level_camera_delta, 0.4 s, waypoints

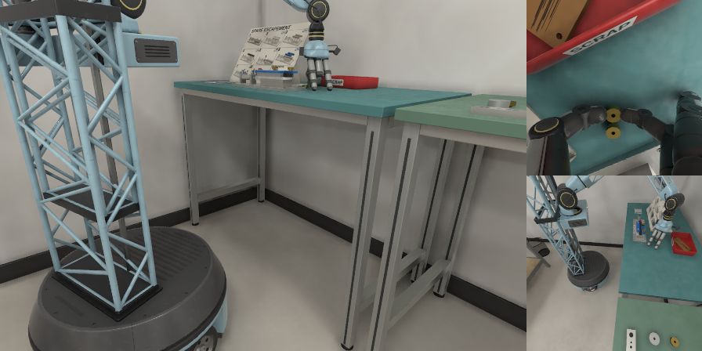R 209 95 1312, 1 100 -2, 12 -2 -99, 18, tips 0 -23 157, 30 112 167, 0 18 159, -30 114 166. Base. Camera 951, 0 35 94, 100 -1 0

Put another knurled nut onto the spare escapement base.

R495435501502500500485t500506497i500495503m500489495r500495504 B500500500
